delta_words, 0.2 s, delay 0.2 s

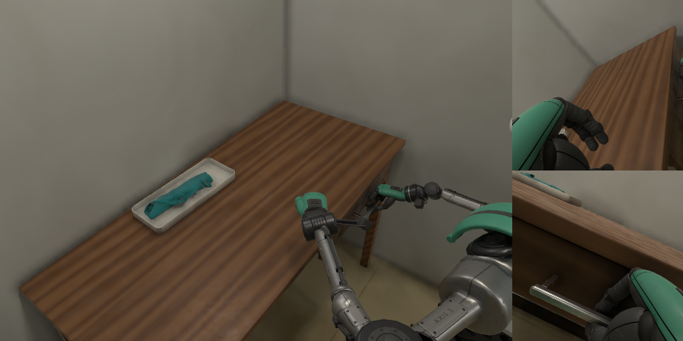R 377 1028 1051, -52 86 0, -72 -43 54, 0, tips 17 42 123, 18 51 123, 5 40 119, -10 43 55, -22 42 51. L 129 769 752, 0 94 35, -4 35 -94, 22, tips 15 -28 124, 24 -65 125, 6 -66 125, -10 -40 66, -21 -39 59. Base. Camera 1708, -2 62 78, 100 4 0

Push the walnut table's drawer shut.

R left 1 down 1 away 1t504535480i502485493m499495496r500499501l501499501 L left 2 down 2 away 2 tipaway 0 open 1t500501500i500499500m500500500r500500500l501500499 B500500501
